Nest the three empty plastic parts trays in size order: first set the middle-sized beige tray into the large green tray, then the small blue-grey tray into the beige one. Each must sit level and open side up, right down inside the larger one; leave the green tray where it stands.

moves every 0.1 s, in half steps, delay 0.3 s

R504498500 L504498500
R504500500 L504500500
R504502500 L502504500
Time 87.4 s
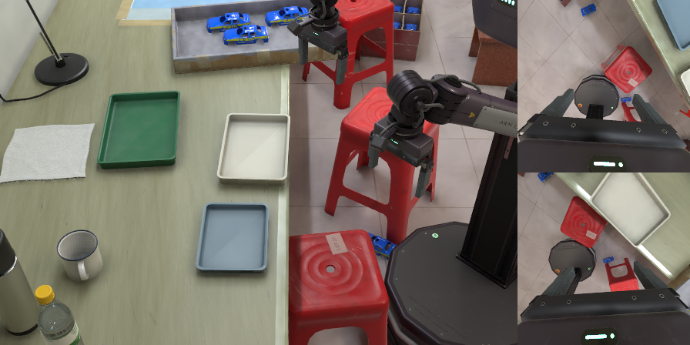C543 R531723575500600500431500573110e550612633 L564731487500600500431500573110e649707493

R502502500
hold
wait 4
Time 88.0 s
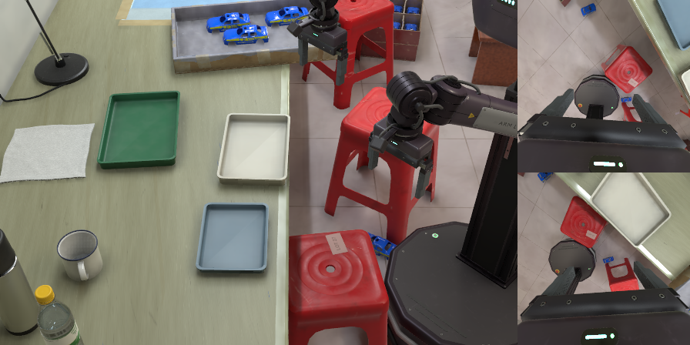C543 R531724574500600500431500573110e550613633 L564732488500600500431500573110e649707493

R498502494498500502500
R489508481492500506500
R478514467487502509500
R469518454483502513500
R459524444479504515500e489558509
R450526435475506519500e491572512
R444526431473510522500
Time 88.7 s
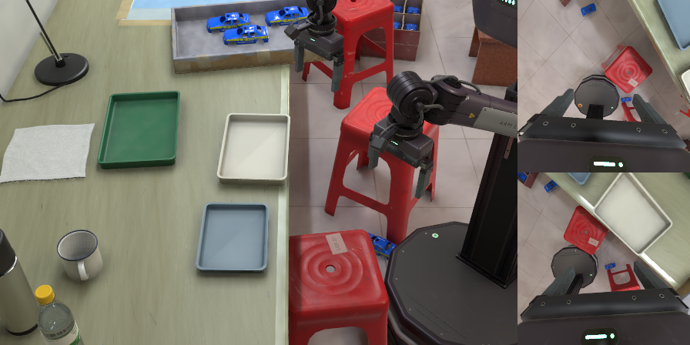C543 R527727569495600493432502573110e549616634 L564732488500600500431500573110e649707493

R438526430475514525500
R436530432475520525500
R435532438477524525500
R437534448481528525500
R444538461485534523500
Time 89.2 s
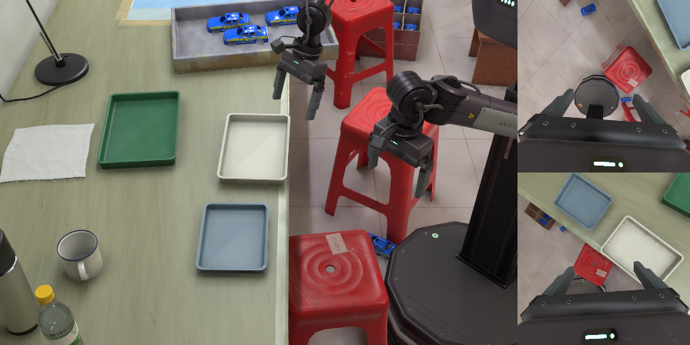C543 R511735551475593472438507578110e546635636 L564732488500600500431500573110e649708493

R453542473489536519500
R465548484493538514500
R478552493497538510500e524592469
R492554500502536506500e528586468
R506552504506534504500e528576466
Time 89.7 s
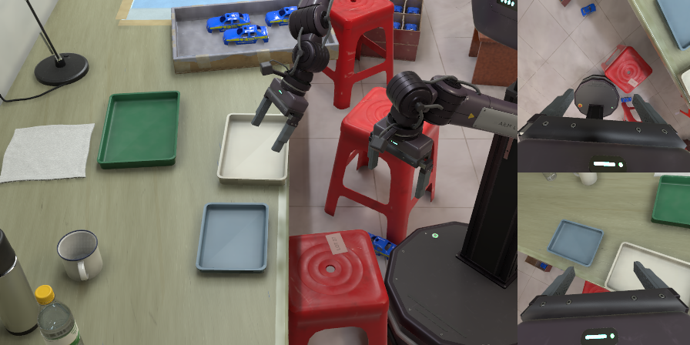C543 R495746540449581471463509592110e548662633 L564732488500600500431500573110e649708493

R516550507508530500500e528566466
R522546507508528496500e526554467
R524538507506524496500e524544471
R524530505506516496500e519534477
R520522505506512496500e513524483
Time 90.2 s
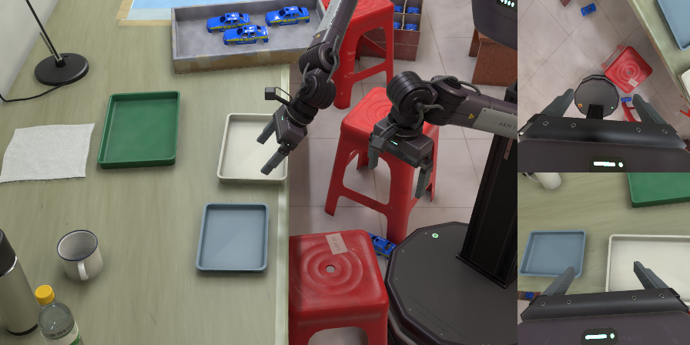C543 R495761540441580493494504600110e555684624 L564732488500600500431500573110e649708493

R512510503e507514486
R506502500500502500500
R504500500
hold
hold
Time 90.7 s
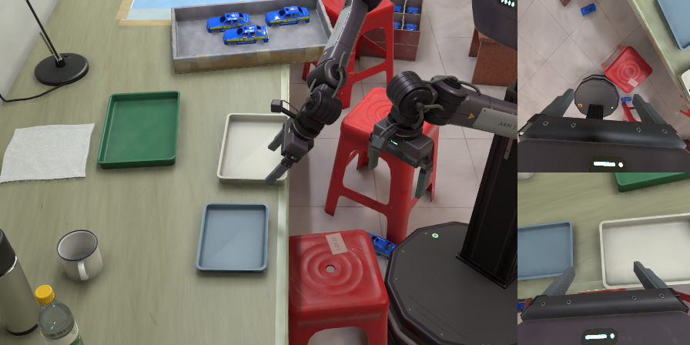C543 R499768541443582504506500600110e560692619 L564732488500600500431500573110e649708493

hold
hold
R504496500
hold
R504496500
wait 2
R502498500500500500460
R502498500500500500460
R504498500500500500460
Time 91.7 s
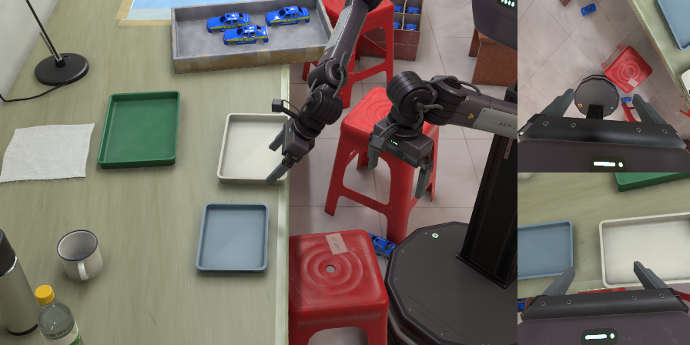C543 R499768541443582503506500600110e560692619 L564732488500600500431500573110e649708493

hold
R502498500500500500460
R502498500500500500460
R502498500500500500466
hold
hold
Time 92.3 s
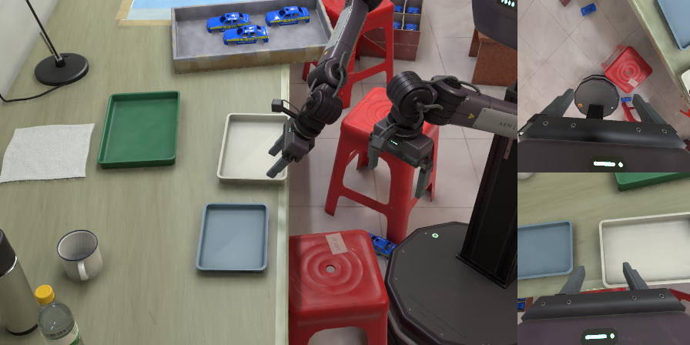C543 R499768541443582504506500600070e560692619 L564732488500600500431500573110e649708493

hold
L488518459494488508500
L477536417487474513500
L494534397487468513500
L520524395489468511500
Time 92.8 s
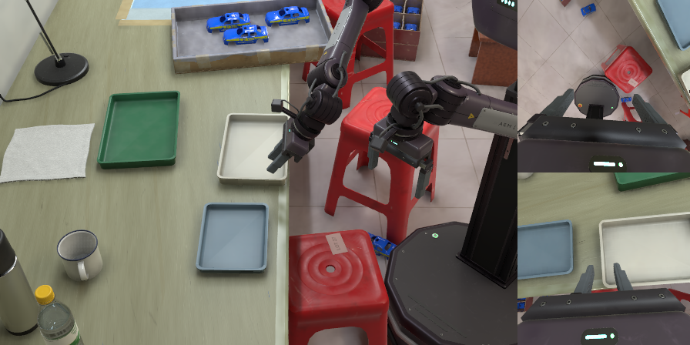C543 R499768541443582503506500600036e560692619 L564732487499600499431500572110e649708493

L545516404494474508500
L559510417498480504500
L553506441498488502500
R502498500 L536504462498494500500
L519502481
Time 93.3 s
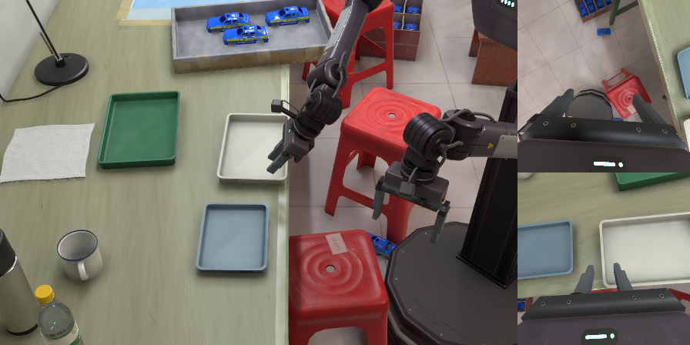C543 R499768541443582504506500600036e560692619 L567740460492599489414498551110e655709486

L506500494500498500500
hold
hold
hold
hold
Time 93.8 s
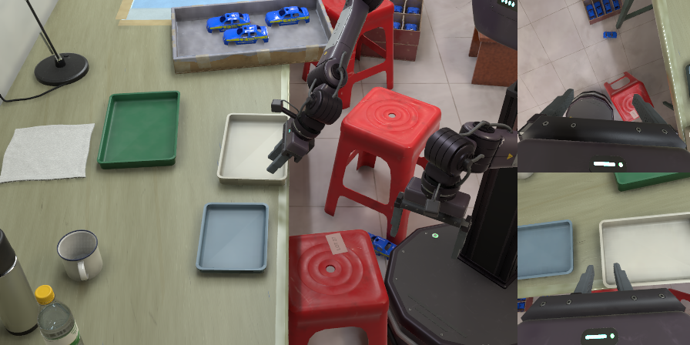C543 R499768541443582503506500600036e560692619 L573741452492599488411498546110e661710485

L504496500
L506496500
hold
hold
hold
R502496500 L502500498
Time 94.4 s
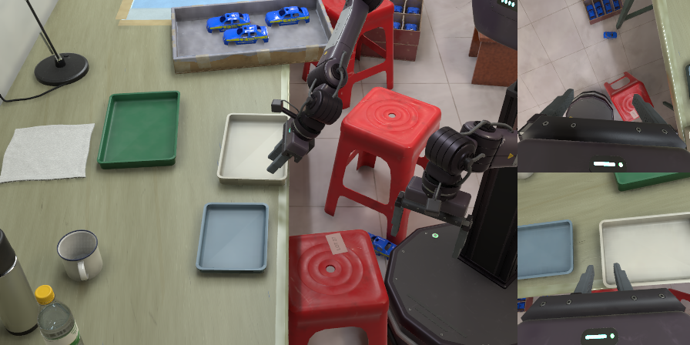C543 R499768541443582503506500600036e560692619 L574741452492599488411498546110e661710485

L502504498
Re500512500 L502510500e494510500
Re502522502 L504516502e496520498
Re506528502 L502520500e496524498
Re510532503 L502524498e494526500
Re512538503 L502530500e496532500
Re512544501 L504534500e496536500
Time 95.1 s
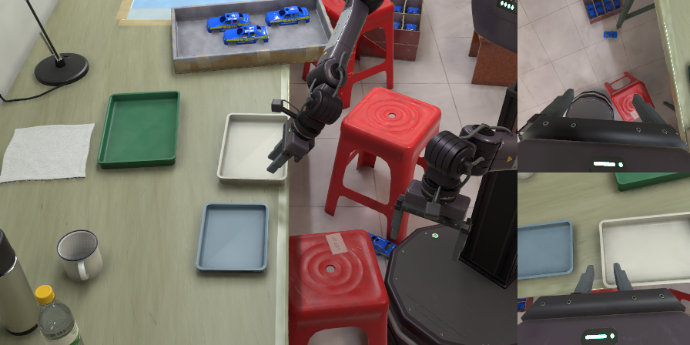C543 R499768541443582503506500600036e561694620 L574743452492599488411498546110e661713485

R502496500e514550499 L504536500e496538500
Re518554497 L502538500e496538500
Re518556495 L502540500e496538500
Re519556491 L502540500e496538500
Re519558489 L504540500e496538500
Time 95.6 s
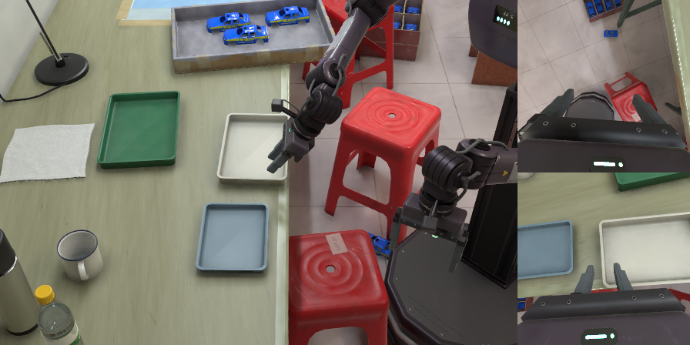C543 R499768541443582503506500600036e564705621 L574751452492599488411498546110e661722485

Re519560485 L504538500e496538500
Re521560483 L502536500e496538500
R502498500e521558481 L502532500e494538500
Re517556479 L502528500e494534500
R502498500e513544481 L502524500e496528500
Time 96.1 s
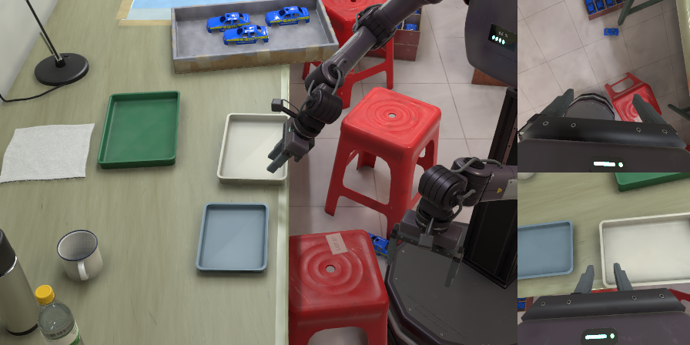C543 R499767541443582503506500600036e570721619 L574764452492599488411499546110e661733485

Re509534486 L502520500e496520500
Re505524488 L502516500e496516500
R502500500 L504510500e496512500
hold
L502500500
